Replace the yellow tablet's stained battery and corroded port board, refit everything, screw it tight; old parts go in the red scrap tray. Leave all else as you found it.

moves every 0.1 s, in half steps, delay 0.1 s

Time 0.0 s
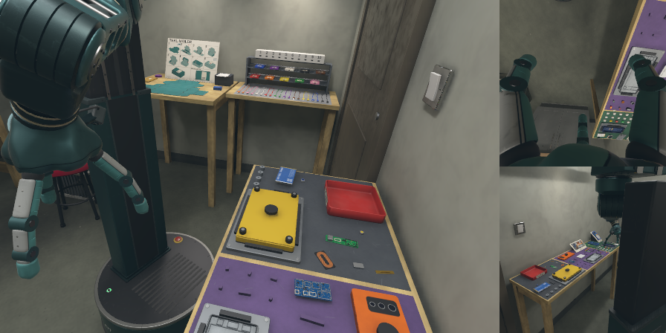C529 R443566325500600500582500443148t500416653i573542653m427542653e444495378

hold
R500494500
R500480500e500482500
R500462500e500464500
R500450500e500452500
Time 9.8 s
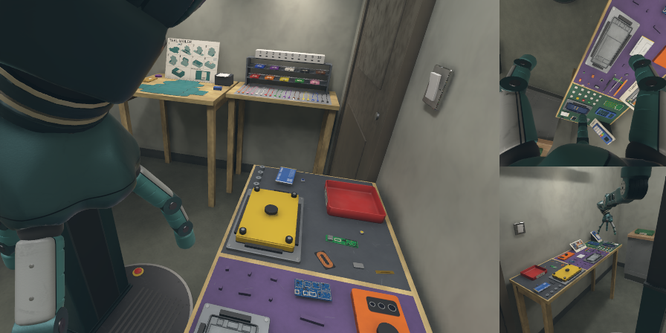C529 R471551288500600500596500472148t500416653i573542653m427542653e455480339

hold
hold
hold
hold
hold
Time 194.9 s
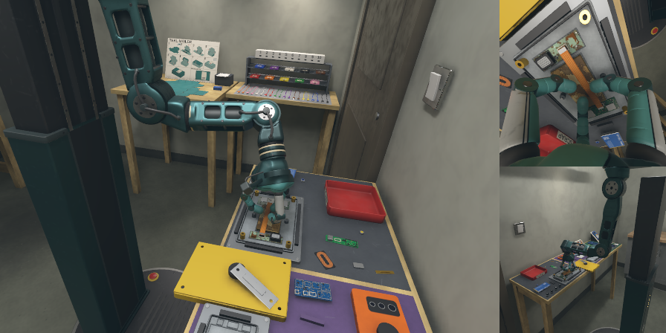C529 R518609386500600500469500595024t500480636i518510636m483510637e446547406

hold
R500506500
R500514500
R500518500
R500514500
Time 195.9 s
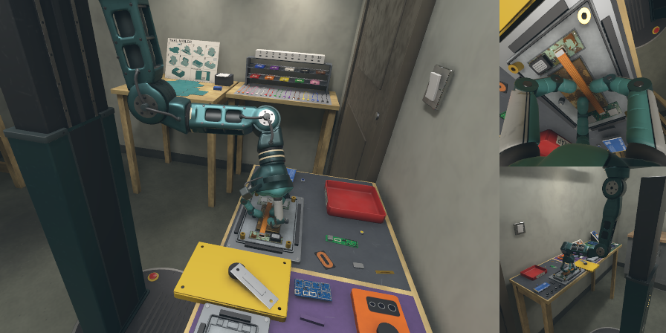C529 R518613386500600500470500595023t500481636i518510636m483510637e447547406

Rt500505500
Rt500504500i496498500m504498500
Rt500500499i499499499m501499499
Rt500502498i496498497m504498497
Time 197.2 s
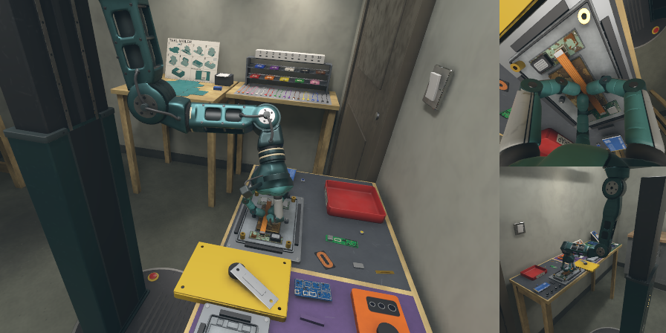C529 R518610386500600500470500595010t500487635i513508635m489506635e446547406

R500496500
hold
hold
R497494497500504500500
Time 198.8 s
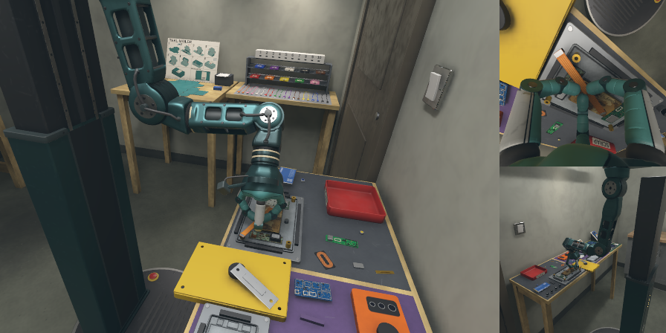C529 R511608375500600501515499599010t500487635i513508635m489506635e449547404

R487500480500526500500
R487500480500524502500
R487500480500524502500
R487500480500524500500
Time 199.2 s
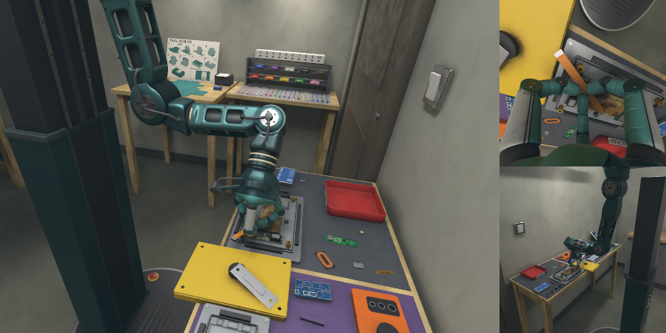C529 R508608371500600502533498594010t500487635i513508635m489506635e450546403

R488500482500524500500
R490500482500524500500
R489500480500524502500
R487500480500524502500
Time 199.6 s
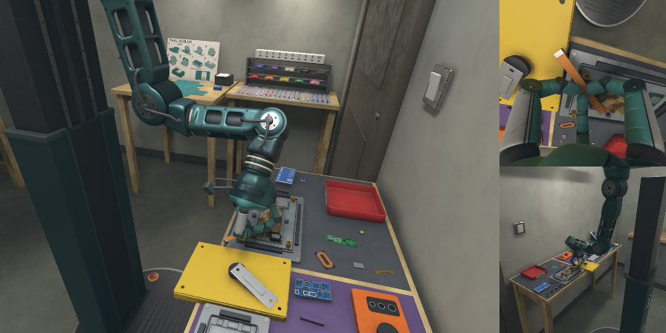C529 R506608367501600502549498587010t500487635i513508635m489506635e452546401

R487500480502524500500
R487500480502524500500
R487500480500524500500
R487500480500524502500
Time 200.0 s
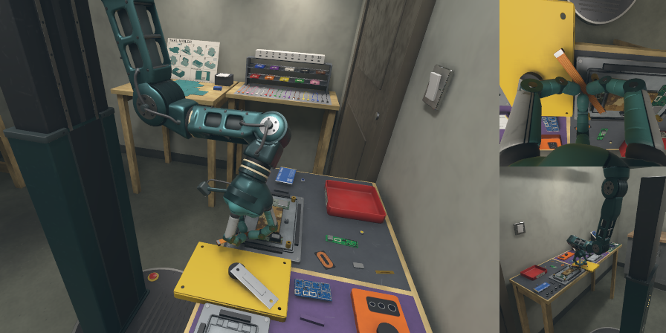C529 R503608363501600503565497576010t500487635i513508635m489506635e453546400

R487500480500524502500
R489500480500524500500
R487500480500524500500
R487498480500524502500
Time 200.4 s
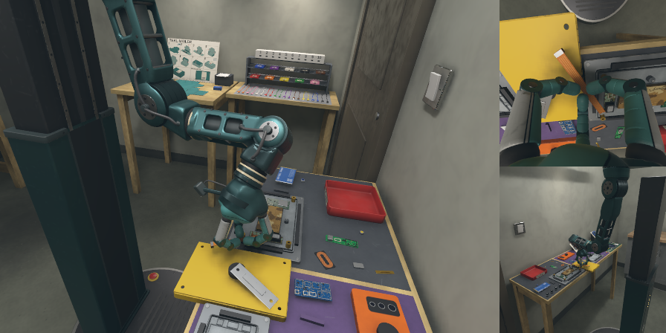C529 R501608359501600503576497565010t500487635i513508635m489506635e454545397

R488498482502524502500
R490500482502524500500
R490504482500524500500
R493512485500518502500
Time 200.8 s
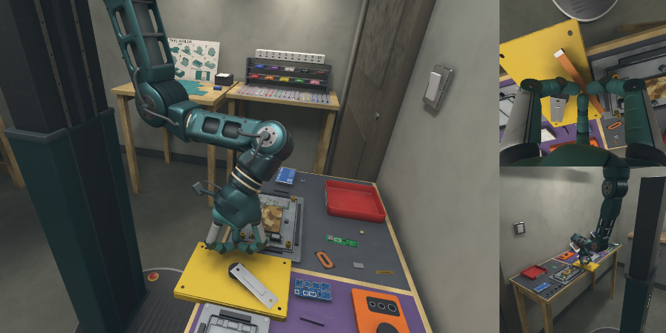C529 R498609355502600504587497549010t500487635i513508635m489506635e456544395

R494520491500512502500
R495522495
R498518498
R500510500
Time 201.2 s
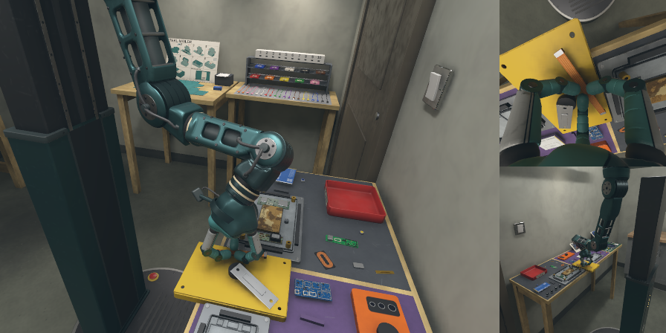C529 R497613354501600504589497546010t500487635i513508635m489506635e457544393

hold
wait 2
Rt500499500i499499499m500500499
Rt500494501i504502500m495503500
Rt500490502i507504501m491505501
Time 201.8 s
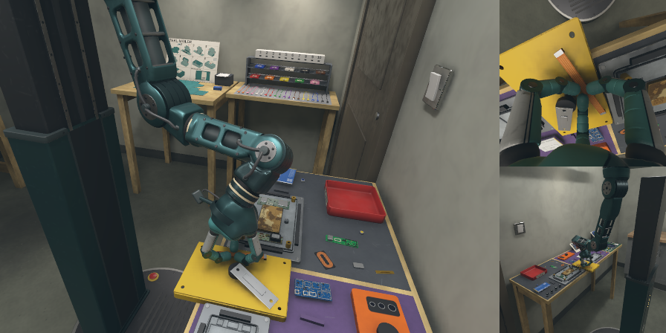C529 R497613354501600504589497546011t500486635i513508635m489506635e457544393

Ri507504502m491505502
hold
hold
Ri501500500
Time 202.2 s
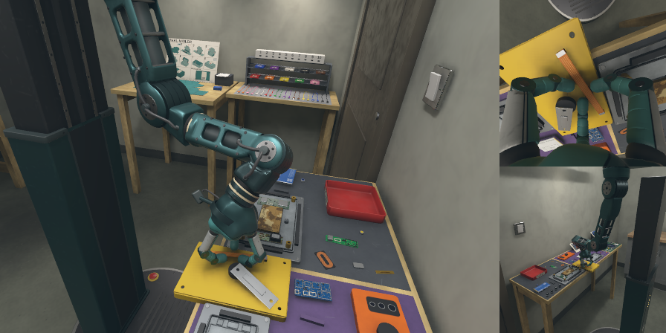C529 R497613354501600504589497546029t500477637i520512637m480512637e457544393

R500498500
R500486500
R500474500500496500500
R500474500500486498500
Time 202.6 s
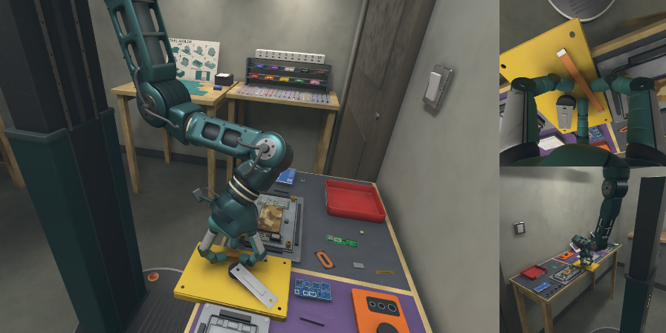C529 R497610354501600504588497547030t500477637i520512637m480512637e457544394

R500480500500476498500
R500484500500470500500
R500482500500468500500
R500484502500468498500
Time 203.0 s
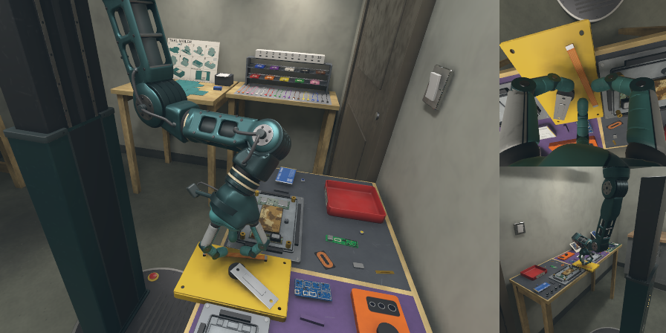C529 R498606354501600504577497563030t500477637i520512637m480512637e454545396

R500484500500470498500
R500484500500470498500
R498484500500470500500
R500488500500474500500
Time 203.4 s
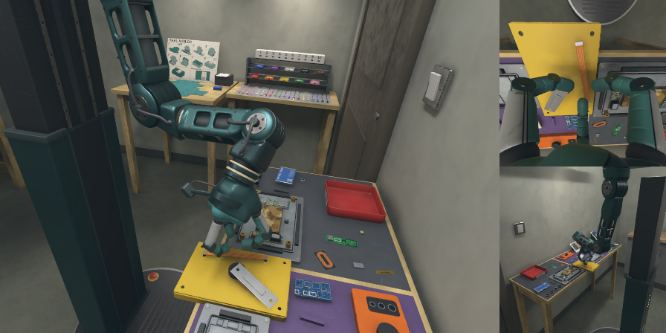C529 R497603354501600504560496580030t500477637i520512637m480512637e450546398

R502490500500480498500
R500494500
hold
hold
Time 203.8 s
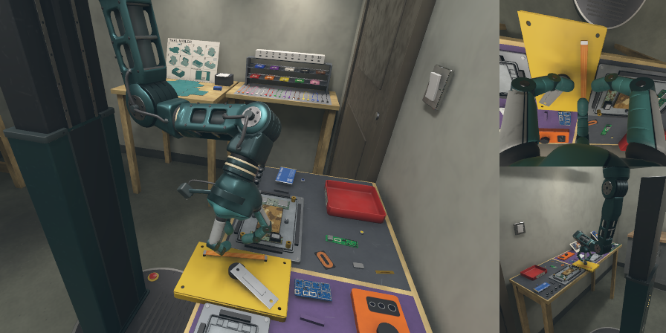C529 R497602354501600504554496584030t500477637i520512637m480512637e449546399

hold
Rt500498502i502501502m498501502
Rt500485511i513507511m487507511
Rt500466516i532519517m468518517
Rt500449513i545526513m455526513
Rt500460505i539523504m461523504
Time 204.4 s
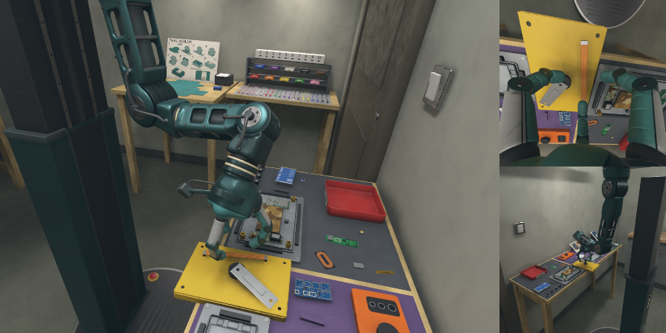C529 R497602354501600504554496584099t500442654i550529654m450529654e449546399

Rt500474498
hold
Rt500495499
hold
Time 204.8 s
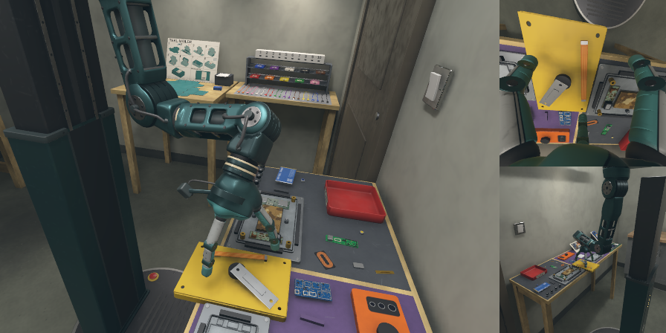C529 R497602354501600504554496584148t500416652i573542653m427542653e449546399

hold
R500500510500490500500t500511500i495497500m505497500
R499500523500480500500t500512500i491495500m509495500
R498500535498470500500t500511500i490494500m510494500
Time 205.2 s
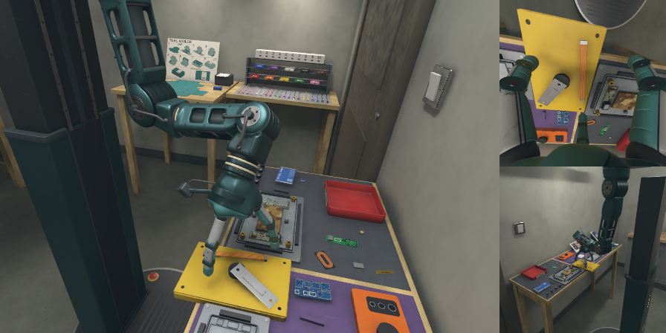C529 R498602356501600504549496587137t500425653i567539653m433539653e447547400

R499500543498466498500t500507499i491495499m509495499
R500500545498462498500t500505499i491495499m509495499
R500500545500462498500t500504500i491495500m510495500
R497500544500462500500t500505500i490494500m511494500
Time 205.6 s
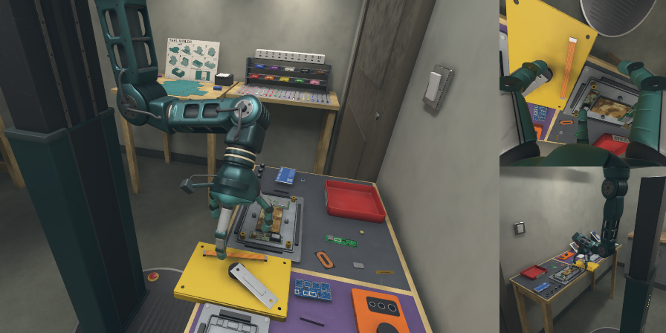C529 R497601366501600503521497598111t500433652i554531652m446531652e440547405

R497502544500462500500t500507500i489494500m511494500
R500502545500462498500t500508500i490494500m510494500
R500500545500462498500t500508500i490494500m510494500
R500500545500462498500t500508500i491495500m509495500
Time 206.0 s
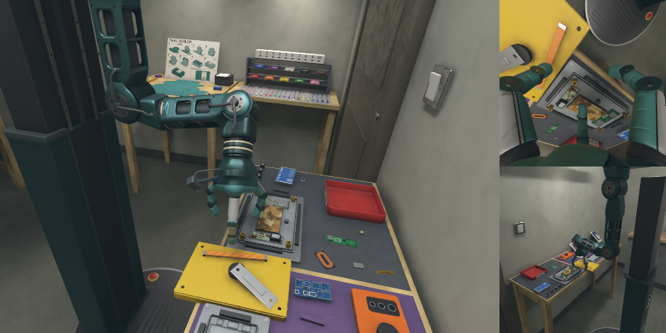C529 R497602374501600502497498600089t500442652i543525652m457525652e433548407

R500500545500462500500t500508500i496497500m504498500
R500500545500462500500t500509500i496498500m503498500
R499500543500464500500t500511500
R499500543500464498500t500503500i494496499m506496499
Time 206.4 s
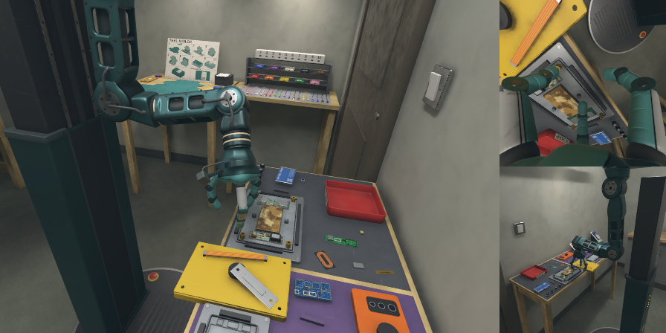C529 R497602384500600501467499594071t500455652i537521652m463522652e426547408

R499500543500462498500t500501500i499499500m501499500
R498500546498462500500t500502500i498499500m502499500
R498500546498462500500t500508499i493496499m507496499
R500500545500462500500t500502500i501501500m499501500
